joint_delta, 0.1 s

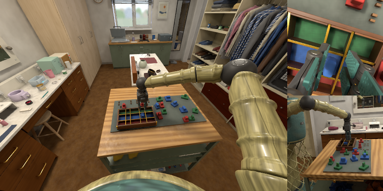R joints 105 18 64 99 102 68 -118, 713 69 117, 0 1 -100, 21 -98 0, 30. Torso joints 720. Base. Camera 135 7 719, 77 7 -63, 9 -100 0

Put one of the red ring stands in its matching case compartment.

R488481508426517516447510 B500500500
